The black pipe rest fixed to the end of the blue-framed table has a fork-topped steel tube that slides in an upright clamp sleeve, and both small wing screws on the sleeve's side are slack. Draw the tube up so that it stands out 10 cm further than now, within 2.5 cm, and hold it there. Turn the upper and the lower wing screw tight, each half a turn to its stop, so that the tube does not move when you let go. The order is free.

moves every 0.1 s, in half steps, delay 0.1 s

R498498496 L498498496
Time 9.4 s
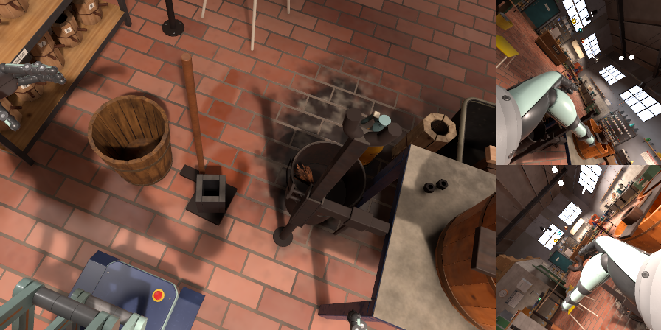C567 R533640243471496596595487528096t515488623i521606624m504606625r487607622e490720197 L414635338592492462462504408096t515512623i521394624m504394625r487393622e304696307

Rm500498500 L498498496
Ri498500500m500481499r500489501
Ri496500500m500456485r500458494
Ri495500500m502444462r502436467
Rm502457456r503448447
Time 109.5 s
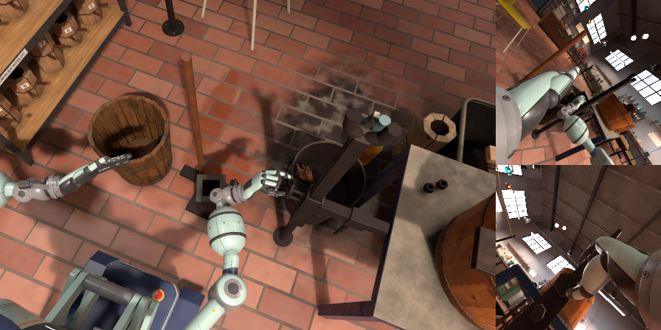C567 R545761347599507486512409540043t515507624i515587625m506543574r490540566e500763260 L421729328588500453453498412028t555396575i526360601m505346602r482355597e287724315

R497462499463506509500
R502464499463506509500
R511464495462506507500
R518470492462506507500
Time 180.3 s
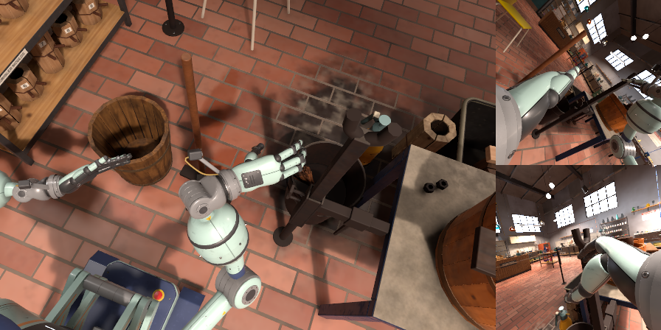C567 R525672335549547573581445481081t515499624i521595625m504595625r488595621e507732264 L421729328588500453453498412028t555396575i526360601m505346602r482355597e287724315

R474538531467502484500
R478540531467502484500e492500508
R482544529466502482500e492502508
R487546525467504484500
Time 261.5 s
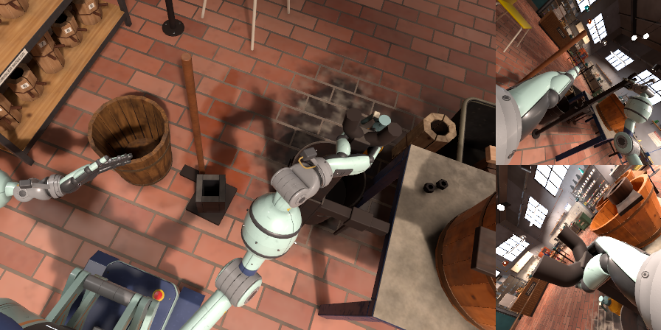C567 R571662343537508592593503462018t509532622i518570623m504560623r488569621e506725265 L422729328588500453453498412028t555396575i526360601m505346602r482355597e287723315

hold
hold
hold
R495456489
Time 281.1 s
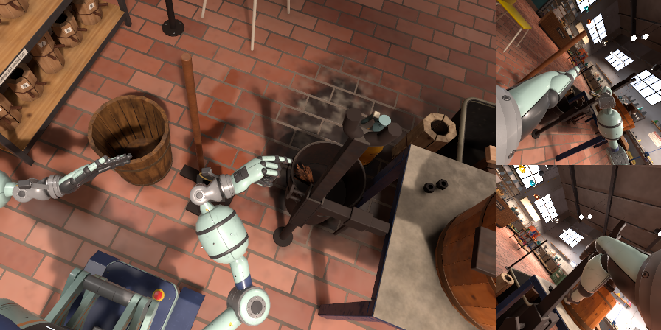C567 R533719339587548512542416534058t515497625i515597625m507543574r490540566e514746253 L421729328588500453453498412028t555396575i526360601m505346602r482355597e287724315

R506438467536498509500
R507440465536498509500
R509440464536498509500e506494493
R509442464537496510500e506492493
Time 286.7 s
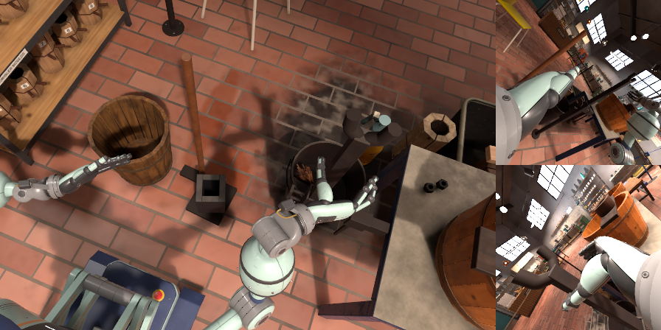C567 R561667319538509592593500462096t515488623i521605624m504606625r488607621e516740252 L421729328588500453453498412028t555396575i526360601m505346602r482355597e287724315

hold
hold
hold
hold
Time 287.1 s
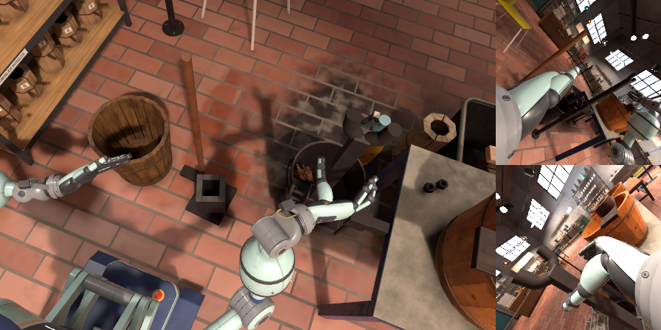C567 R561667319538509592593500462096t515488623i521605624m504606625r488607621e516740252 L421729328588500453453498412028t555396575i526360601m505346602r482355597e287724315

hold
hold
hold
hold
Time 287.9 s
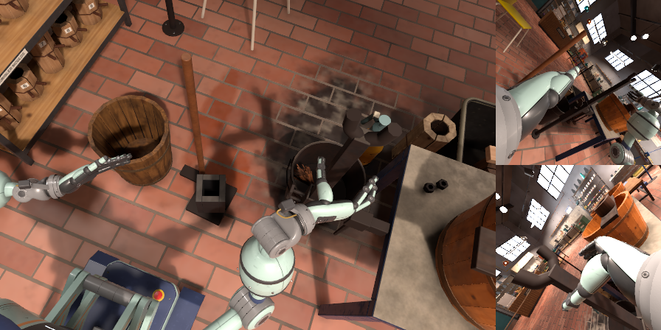C567 R561667319538509592593500462096t515488623i521605624m504606625r488607621e516740252 L421729328588500453453498412028t555396575i526360601m505346602r482355597e287724315

hold
hold
hold
hold
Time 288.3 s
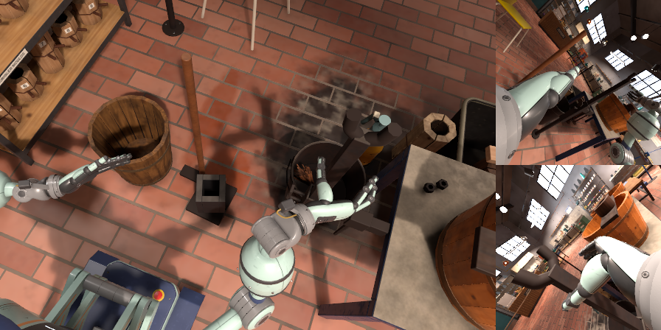C567 R561667319538509592593500462096t515488623i521605624m504606625r488607621e516740252 L421729328588500453453498412028t555396575i526360601m505346602r482355597e287724315

hold
hold
hold
hold
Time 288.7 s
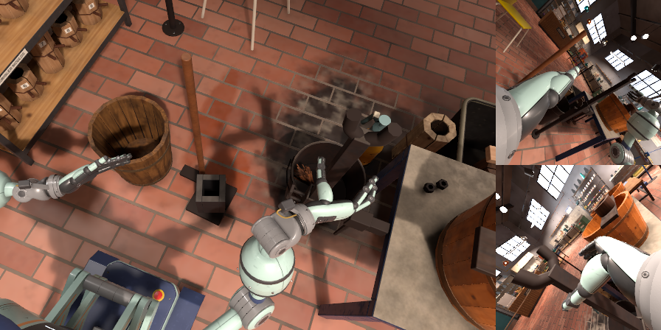C567 R561667319538509592593500462096t515488623i521605624m504606625r488607621e516740252 L421729328588500453453498412028t555396575i526360601m505346602r482355597e287724315

hold
hold
hold
R506498515t500510502i500497501m500497500r500496500
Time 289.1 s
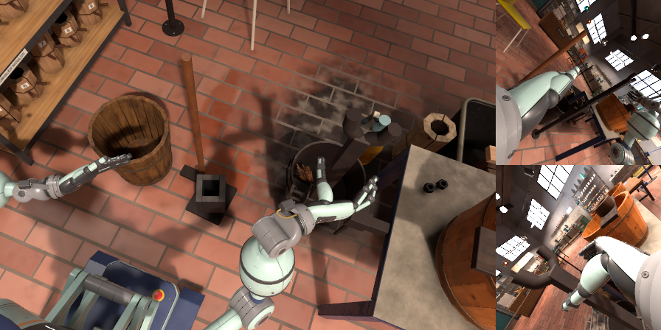C567 R561667319538509592593500462096t515488623i521605624m504606625r488607621e516740252 L421729328588500453453498412028t555396575i526360601m505346602r482355597e287724315

R514496533t500511502i500495501m500495500r500495500
R520496548i500495501r500495500
R522496552t500506500m500495500r500495500
R522496552t500504500m500495500r500495500
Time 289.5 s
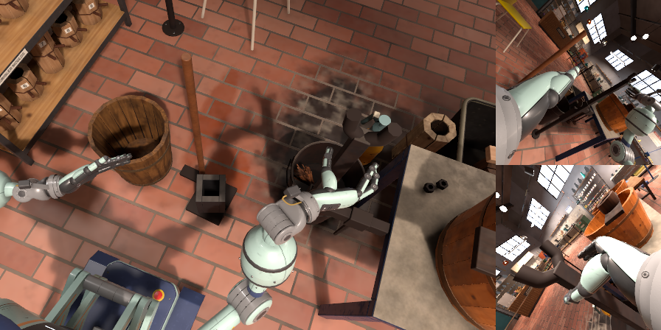C567 R565667327537509592593500462086t515498625i520597627m504601625r488602621e514738255 L421729328588500453453498412028t555396575i526360601m505346602r482355597e287724315

R521496550t500504500m500495500r500495500
R519494544t500505500m500495500r500495500e484474520
R515494535t500506500m500495500r500494500
R510494524i501508498m500495500r500494500
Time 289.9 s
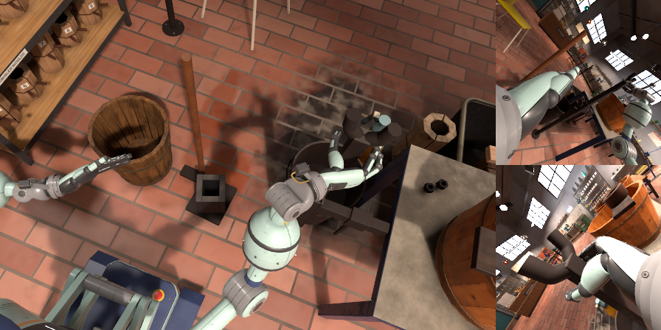C567 R569666338538509592593500462076t515504624i520595627m504595625r488595621e511732259 L421729328588500453453498412028t555396575i526360601m505346602r482355597e287723315

R505494517t500505500m500495500r500495500
R504494509t500504500m500495500r500495500
R502494504t500504500i500503499m500495500r500495500
R499494498t500504500m500495500r500495500
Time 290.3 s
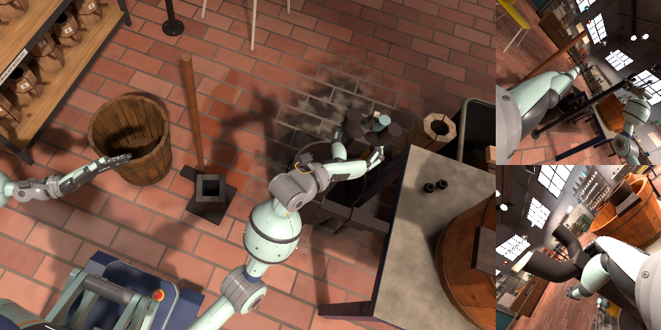C567 R571665341538509592593500462072t515509624i521603625m504589625r488589621e510729261 L421729328588500453453498412028t555396575i526360601m505346602r482355597e287723315

Rt500504500m500495500r500495500
R498496496m500495500r500495500
Rt500503500m500495500r500495500
R498496496t500503500m500495500r500495500
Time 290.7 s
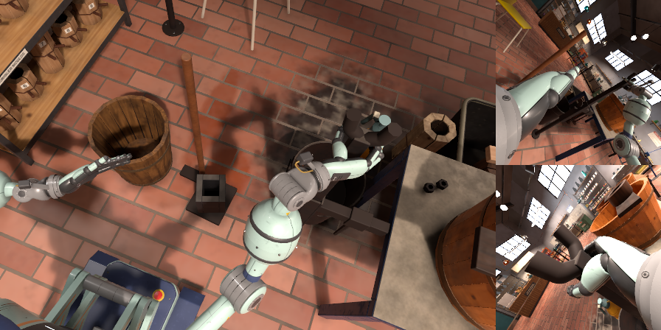C567 R571664341538509592593500462064t515513624i521602625m504583625r488582621e509728261 L421729328588500453453498412028t555396575i526360601m505346602r482355597e287723315

R498496496m500495500r500495500
R498496496t500503500m500495500r500495500
R499496498m500495500r500495500
R499496498t500503500m500495500r500495500
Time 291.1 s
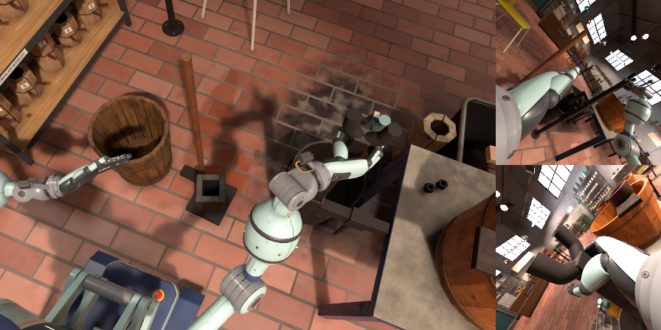C567 R571664341538509592593500462058t515516624i521602625m504577625r488576621e509728261 L421729328588500453453498412028t555396575i526360601m505346602r482355597e287723315

R498496496m500495500r500495500
R498496496t500503500m500495500r499500500
Rt500503500m500495500r500501500
R497496497t500503500m500495500
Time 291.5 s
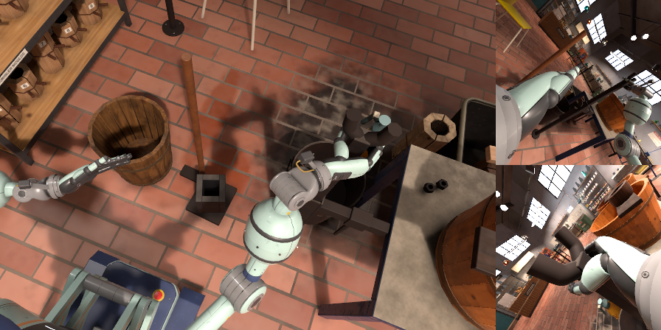C567 R571663341538509592593500462052t515519624i521602625m504570625r487574622e509727261 L421729328588500453453498412028t555396575i526360601m505346602r482355597e287723315

Rt500503500m500495500
Rt500503500m500498500
Rt500503500m500500499
Rt500503500
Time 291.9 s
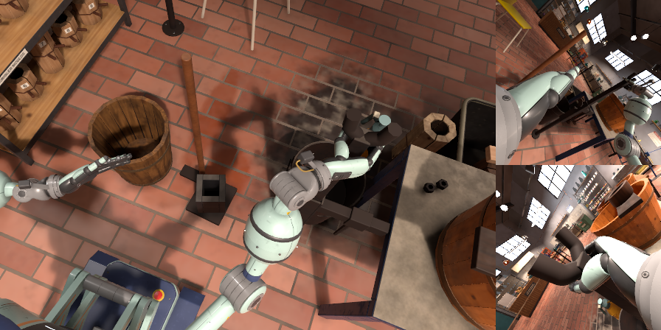C567 R571663341538509592593500462047t515523624i521602625m504567626r488575622e509727262 L421729328588500453453498412028t555396575i526360601m505346602r482355597e287723315

Rt500503500
Rt500503500
Rt500503500
R498494496t500503500m500500501
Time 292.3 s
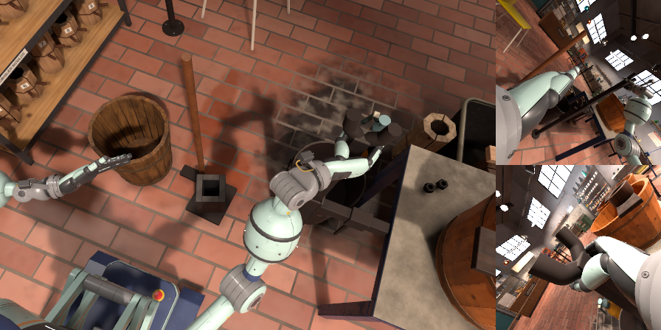C567 R571663342538509592593500462044t515526624i521602625m504568625r488575622e509727262 L421729328588500453453498412028t555396575i526360601m505346602r482355597e287723315

R498486496t500503500
R498478496t501505499i500498501m500498500r500506500
R498474494t504519494i500489503m500494498
R496470495t508532487i500480504m501491496
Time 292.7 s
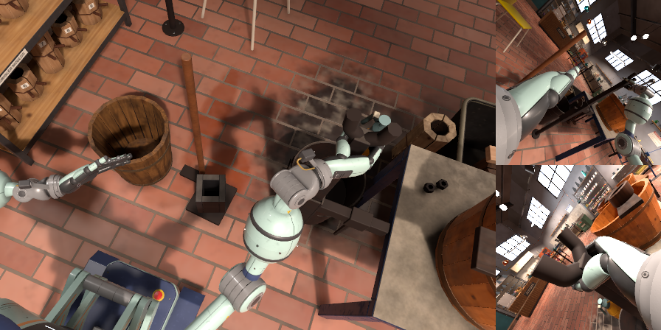C567 R571662342538509592593500462043t511527624i520602625m504567626r488578622e509726262 L422729328588500453453498412028t555396575i526360601m505346602r482355597e287723315

R496466495t508535485i501478504m501491496
R495464493t509533486r500497500
Rr500496499
Rm500495498r500497500
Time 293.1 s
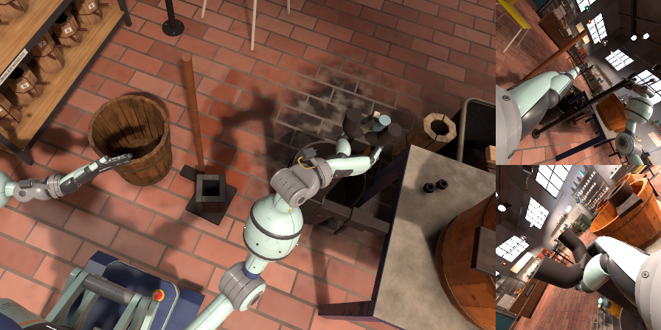C567 R571661342538508592592502461036t508529622i516599626m505562623r488579622e508725262 L422729328588500453453498412028t555396575i526360601m505346602r482355597e287723315

Rr500503500
hold
R495464493
R493460494497496497500r500498500
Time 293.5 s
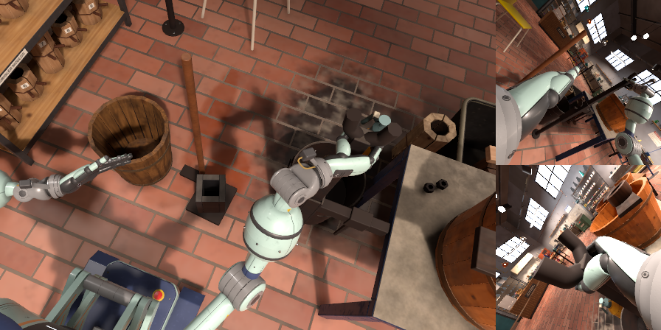C567 R571661342539507592592502461036t507529622i516599626m504562623r488581621e508725262 L422729328588500453453498412028t555396575i526360601m505346602r482355597e287723315

R493458494t511533487r500495500
hold
R492458492r500502500
hold
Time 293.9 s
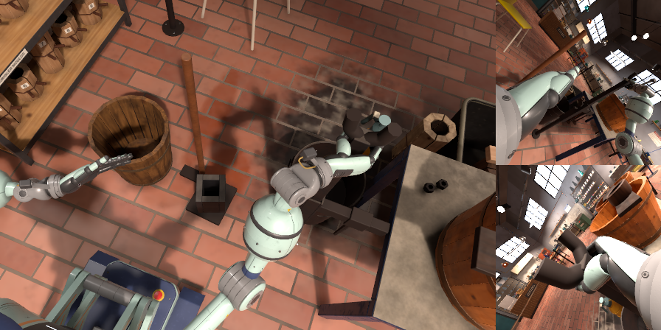C567 R571661342538507592592503461036t506529622i516599626m504562623r488576621e508724263 L422729328588500453453498412028t555396575i526360601m505346602r482355597e287723315

hold
R492454492
R492452492r500497500
R492452492
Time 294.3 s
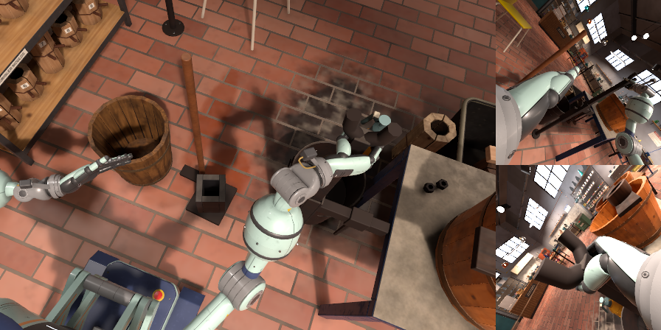C567 R571661342538507592592503461036t505529622i515599626m504562623r488580621e508724263 L422729328588500453453498412028t555396575i526360601m505346602r482355597e287723315

hold
R492452492r500503500
hold
R492454492
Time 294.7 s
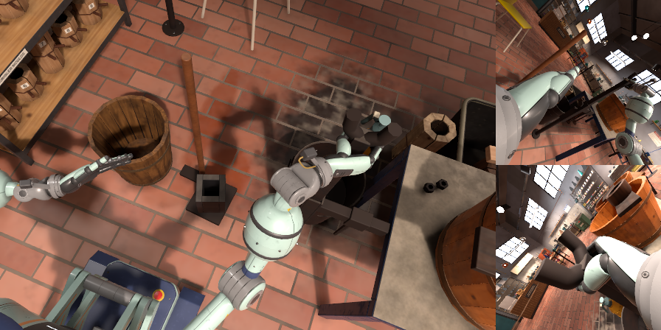C567 R571661342539507592592503461036t505529622i515599626m504562623r488579622e508724263 L422729328588500453453498412028t555396575i526360601m505346602r482355597e287723315

R492462492i505481503r500498500
R492474492r500495499
R492484492
R492494492r500502500
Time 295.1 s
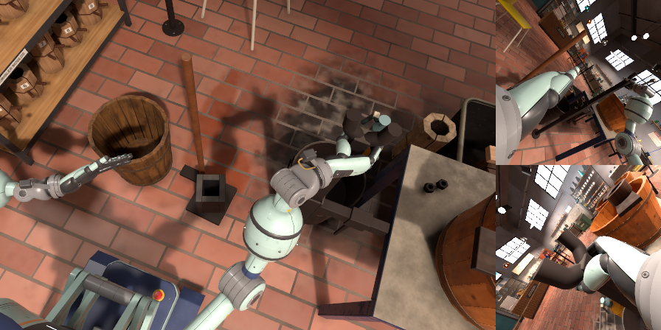C567 R571661342538506592592503462036t507529622i516598626m504561623r488577621e508725263 L422729328588500453453498412028t555396575i526360601m505346602r482355597e287723315

R492500492
R495504493
R497506493t505531487i503488502m500494498r500500501
R497506493t502530487m500494497r500497500
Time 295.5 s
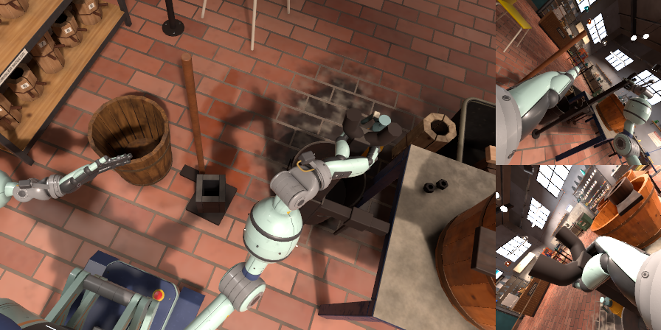C567 R571663342537506593593502463030t515532623i517591628m505562624r488580621e509727262 L422729328588500453453498412028t555396575i526360601m505346602r482355597e287723315

R499506492
R499506492t499528487m500492496r500501500
R501506491
Rt497527488r500503500
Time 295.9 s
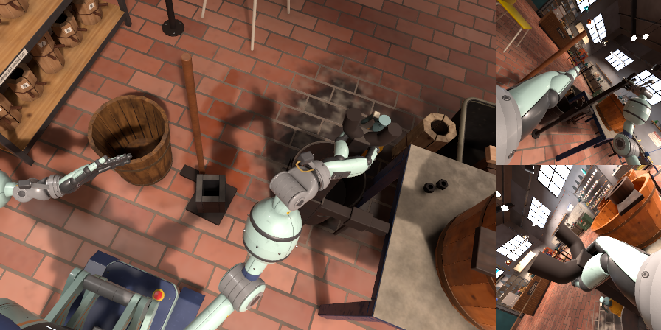C567 R570663342536507593593501464028t517533622i518591628m505563624r488579622e509728262 L421729328588500453453498412028t555396575i526360601m505346602r482355597e287723315

R500506489
Rt496527488i503491501r500498500
R500504489r500496500
hold
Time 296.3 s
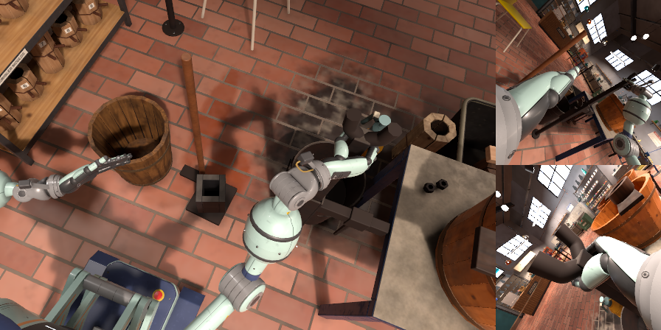C567 R570663342536507593593501464028t516533622i518591628m505563624r488580622e509728262 L421729328588500453453498412028t555396575i526360601m505346602r482355597e287724315

R500502489t495527488m500493497r500502500
hold
R498500490
Rt494528488r500501500
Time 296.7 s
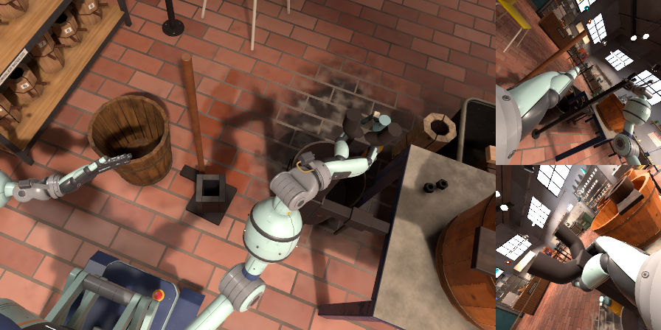C567 R570663342536507593593501464029t515533623i519590628m505563624r488580622e509728262 L421729328588500453453498412028t555396575i526360601m505346602r482355597e287723315

Rr500497500
R498500490
hold
Rt495527487r500503500
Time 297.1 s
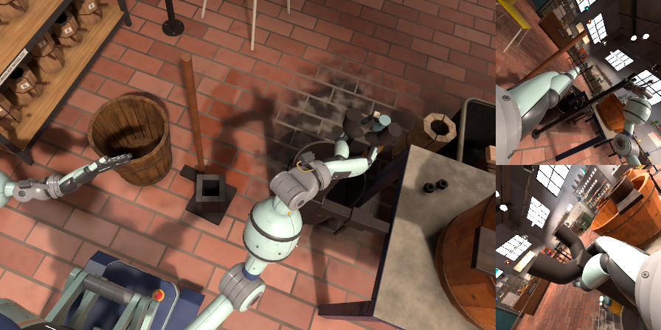C567 R570663342536507593593502464029t513533623i518590628m505562624r488578622e509728262 L422729328588500453453498412028t555396575i526360601m505346602r482355597e287723315

Rt497521492i502494501m500495498r500503500
Rt498507498i501498501m500498500r500501500
R498502490t500499500i500501500m500501500r500498500e503498497
R500504489r500499500
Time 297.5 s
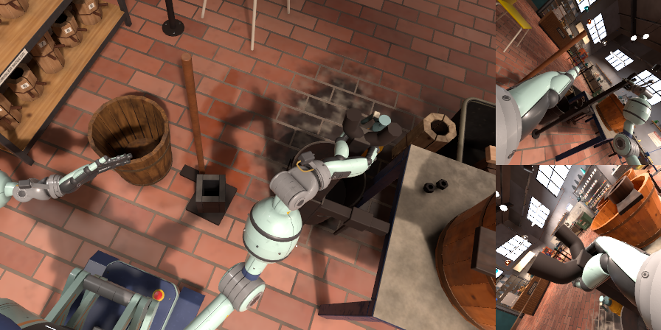C567 R570663342536507593593502463029t513532623i518590628m505564624r488580622e509728262 L421729328588500453453498412028t555396575i526360601m505346602r482355597e287723315

R500506489t500499500i500502500m500500499
R499508492497502499500m500500499r500502500
R499510494t500499500m500502499r500503500
R499512494t500491500i501506499m500508499r500507500
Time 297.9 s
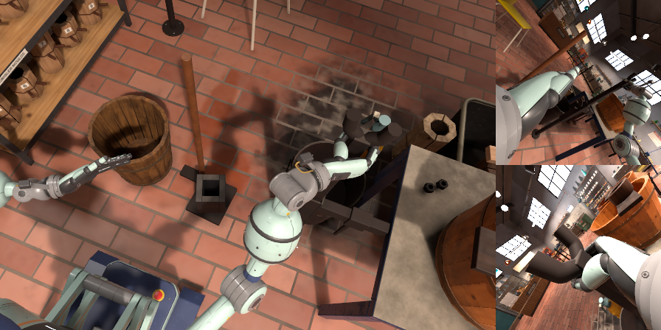C567 R570664342537508593593500463035t514529623i518591628m505566625r488580622e510728261 L421729328588500453453498412028t555396575i526360601m505346602r482355597e287723315

Rt501482501i502510498m499514500r500507500
Rt501478500i502511497m499518500r500504500
Rt501486501i501509498m499515501
R499502498t501494500i501506498m500507501
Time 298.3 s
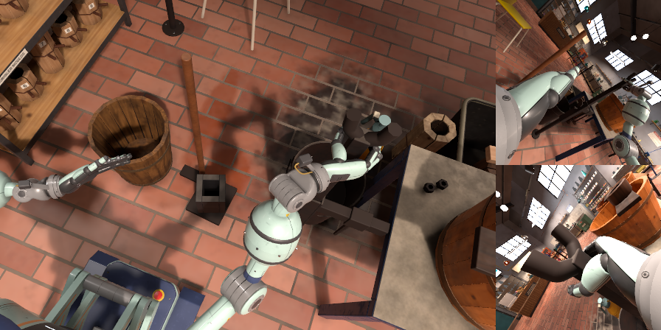C567 R570665341537508592593500463065t514511624i520599626m504583624r488586622e510729261 L421729328588500453453498412028t555396575i526360601m505346602r482355597e287724315

Ri501505498m500501500
Rm500498500
Ri500502500
hold
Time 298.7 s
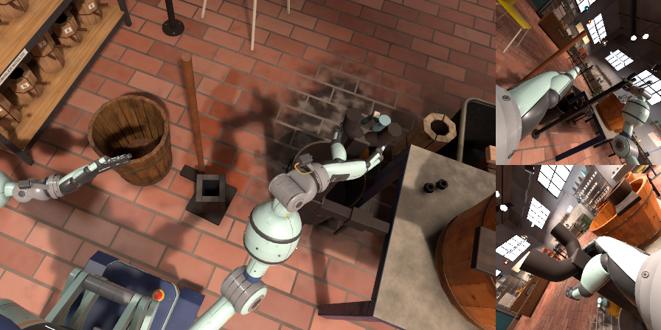C567 R570666342537508592593500462072t515508624i521605624m504586625r488586622e510730261 L421729328588500453453498412028t555396575i526360601m505346602r482355597e287724315

hold
hold
Rt500502500i500494501m500498500r500498500
Rt500505500i500491501m500495500r500495500
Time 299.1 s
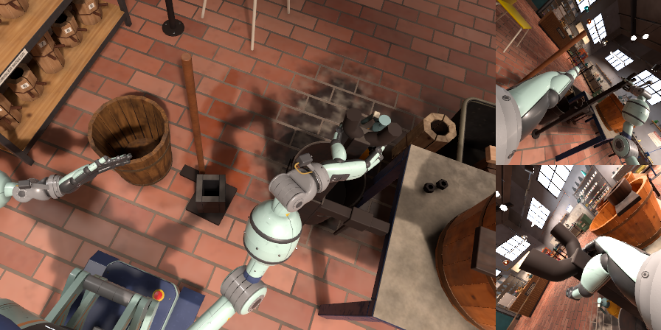C567 R571666342537508592593500462072t515508624i521606624m504585625r488586622e510730261 L421729328588500453453498412028t555396575i526360601m505346602r482355597e287724315

Ri500492501
Rt500504500i500494500m500495500r500495500
Rt500503500i500494500m500495500r500495500
Rt500503500i500494500m500495500r500495500
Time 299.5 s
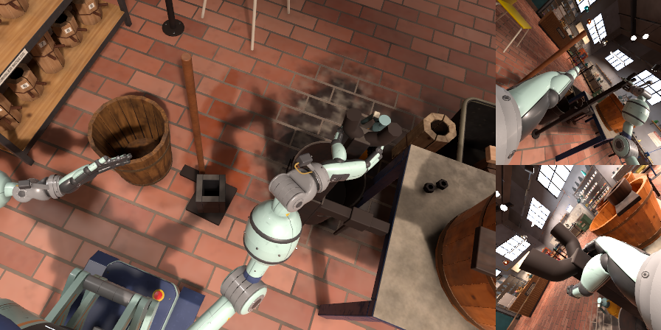C567 R570666342537508592593500462059t515513624i521595625m504580625r488581622e510730261 L421729328588500453453498412028t555396575i526360601m505346602r482355597e287724315

Rt500503500i500494500m500495500r500495500
Rt500503500i500494500m500496500r500495500
Rt500503500i500494500m500496500r500495500
Rt500503500i500494500m500496500r500495500
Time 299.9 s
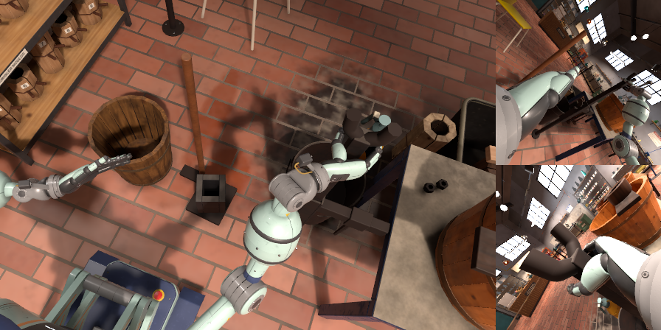C567 R571666342537508592593500462049t515516624i521587625m504574625r488575622e510730261 L421729328588500453453498412028t555396575i526360601m505346602r482355597e287724315

Rt500503500i500494500m500496500r500500499
Rt500504500i500494500m500496500r500501500
Ri500495500m500496500
Rt500504500i500495500m500496500
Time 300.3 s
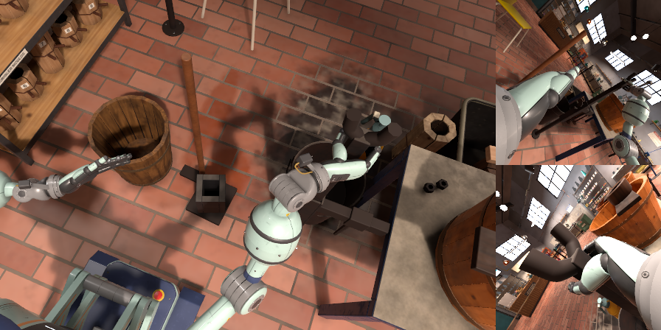C567 R571666342537508592593500462040t515520624i521580625m504569625r488575622e510730261 L421729328588500453453498412028t555396575i526360601m505346602r482355597e287724315

Rt500504500i500495500m499500500
Rt500504500i500495500m500501500
Rt500504500i500495500
Rt500504500i500496500
